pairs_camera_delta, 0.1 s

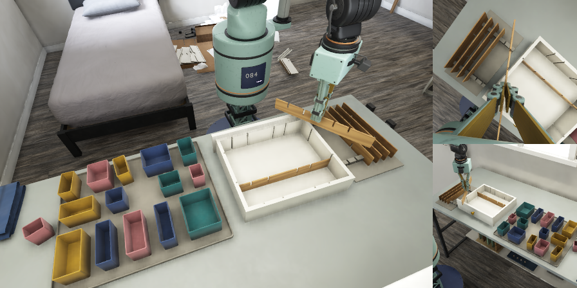R 337 -98 812, 7 66 75, -64 61 -47, 3. Camera 713, -5 -66 -75

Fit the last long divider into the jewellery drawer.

position x=-42 y=+10 z=-4 rotation rx=-1.1 ry=-11.8 rz=-11.7 grip=-3
